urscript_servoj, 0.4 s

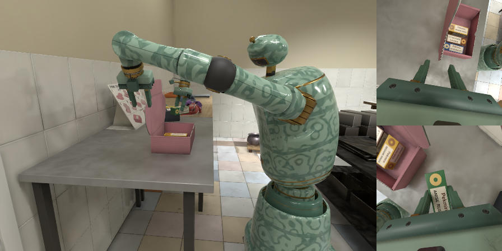R joints 128 50 -96 99 -105 95 -30, 596 -221 932, 20 23 -95, 77 -64 1, 41. L joints 132 33 -99 52 -90 117 -105, 661 228 1024, -1 -47 -88, -100 0 1, 46. Torso joints 146. Base. Camera 406 957 1131, 11 -96 -25, -99 -12 0
servoj([2.2343, 0.8799, -1.6781, 1.7281, -1.8326, 1.6515, -0.5255]) # right
rq_move(161) # right
servoj([2.3043, 0.5828, -1.7213, 0.9111, -1.5643, 2.0372, -1.8302]) # left
rq_move(148) # left
set_torso([0.146])
set_base([0.000, 0.000, 0.0000])

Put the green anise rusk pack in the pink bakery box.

servoj([2.2302, 0.6189, -1.6492, 1.8230, -2.0301, 1.6972, 0.3473]) # right
rq_move(172) # right
servoj([2.3018, 0.5834, -1.7210, 0.9123, -1.5642, 2.0343, -1.8286]) # left
set_torso([0.147])
